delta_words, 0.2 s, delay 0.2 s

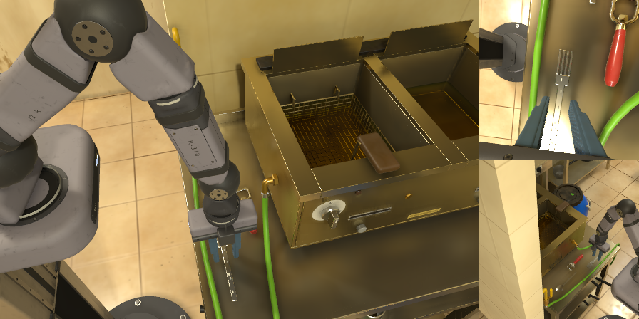R -44 745 370, -1 100 0, 97 1 22, 33. Camera 774, -1 75 66, 100 2 0

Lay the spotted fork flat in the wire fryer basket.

R down 3 tipaway 0
